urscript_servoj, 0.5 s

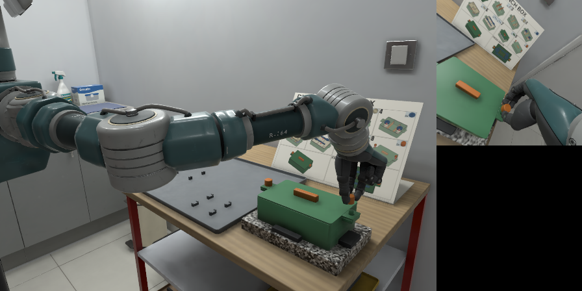R joints 98 95 -92 64 103 -61 -28, 419 -694 137, 0 0 -100, 99 -13 0, 12, tips 15 32 124, 24 59 125, 6 59 125, -10 43 56, -22 42 51. Torso joints 662. Base. Camera -190 -855 434, 73 61 -30, 63 -78 -4
servoj([1.7048, 1.6581, -1.6048, 1.1084, 1.8026, -1.0679, -0.4868])
rq_move(223)
set_thumb([0.015, 0.032, 0.124])
set_index([0.024, 0.059, 0.125])
set_middle([0.006, 0.059, 0.125])
set_ring([-0.010, 0.043, 0.056])
set_little([-0.022, 0.042, 0.051])
set_torso([0.662])
set_base([0.000, 0.000, 0.0000])

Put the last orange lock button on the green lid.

servoj([1.6969, 1.6546, -1.6132, 1.0869, 1.8182, -1.0562, -0.5105])
rq_move(255)
set_thumb([0.016, 0.044, 0.120])
set_index([0.022, 0.051, 0.122])
set_middle([0.005, 0.053, 0.123])
set_little([-0.021, 0.041, 0.051])
set_base([0.000, 0.000, 0.0005])
